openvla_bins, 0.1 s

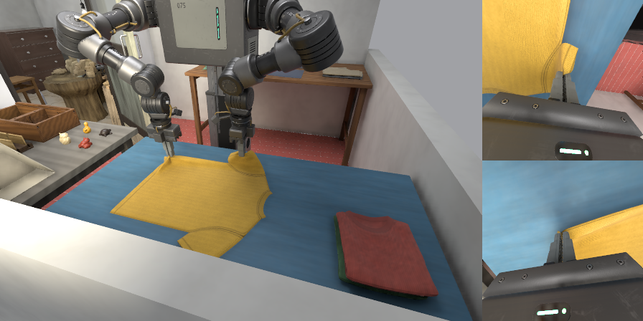R -272 -30 945, 5 78 63, 95 15 -26, 4. L 4 -30 887, 4 80 60, 30 -58 75, 3. Base. Camera 527, -1 -84 -54

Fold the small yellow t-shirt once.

127 127 123 131 129 126 4 126 128 117 131 128 127 4 128 128 128
